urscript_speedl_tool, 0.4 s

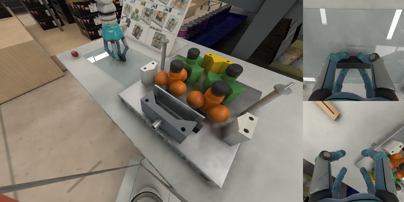R 383 87 79, -1 100 -1, -73 0 69, 54, tips 0 -34 123, 34 0 123, 0 34 123, -34 0 123. L -155 259 455, 1 100 0, 100 -1 9, 28, tips 0 20 124, 21 0 123, 0 -21 124, -21 0 123. Base. Head 15 54. Camera 1102, 0 81 59, 100 0 0

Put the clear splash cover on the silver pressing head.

speedl(in_tool([0.000, 0.000, 0.000, 0.00, 0.00, 0.00]), a=5) # right
rq_move(146) # right
set_thumb([0.000, 0.000, 0.000]) # right
set_index([0.000, 0.000, 0.000]) # right
set_middle([0.000, 0.000, 0.000]) # right
set_ring([0.000, 0.000, 0.000]) # right
speedl(in_tool([0.000, 0.000, 0.000, 0.00, 0.00, 0.00]), a=5) # left
rq_move(239) # left
set_thumb([0.000, -0.032, -0.024]) # left
set_index([-0.049, 0.000, -0.032]) # left
set_middle([0.000, 0.051, -0.034]) # left
set_ring([0.050, 0.000, -0.034]) # left
set_base([0.000, 0.000, 0.000])
set_head([0.00, 0.00])
